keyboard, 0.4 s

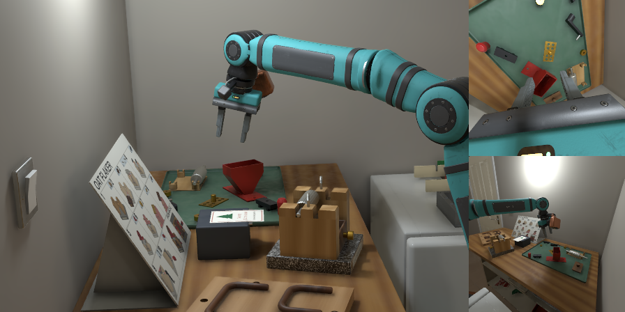R -28 429 1898, -20 97 17, -95 -23 20, 51. Base. Camera 616, -1 25 97, 100 5 0

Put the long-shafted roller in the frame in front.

> a33 f41 w75 k3 q2 j1
